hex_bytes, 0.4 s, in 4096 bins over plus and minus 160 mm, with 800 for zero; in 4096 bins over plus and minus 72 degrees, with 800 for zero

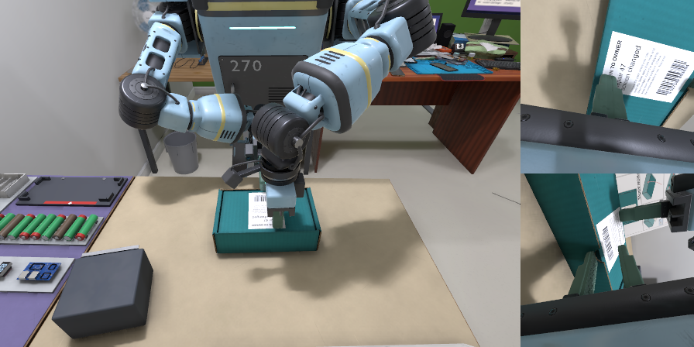R 4 418 495, 3 31 -95, 1 -95 -31, 30. L 30 415 371, 1 100 0, -3 0 100, 0. Base. Camera 1293, -1 62 79, 100 1 0

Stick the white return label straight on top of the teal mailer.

800800800800800800B9E7F7A2381D800800800FEF800800800
